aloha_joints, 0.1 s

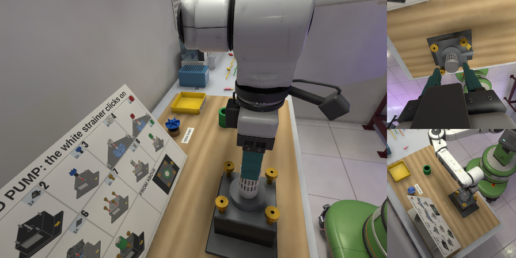R joints 27 84 -89 114 -95 93 -88, 665 197 223, 0 0 -100, -7 -100 0, 56. Torso joints 450. Base. Camera 691 446 494, 23 -74 -63, -97 -21 -10
[0.465, 1.463, -1.556, 1.995, -1.666, 1.630, -1.543, 0.59, 0.450, 0.000, 0.000, 0.000]

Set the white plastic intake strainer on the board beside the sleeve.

[0.465, 1.453, -1.569, 1.992, -1.680, 1.622, -1.545, 0.59, 0.450, 0.000, 0.000, 0.000]
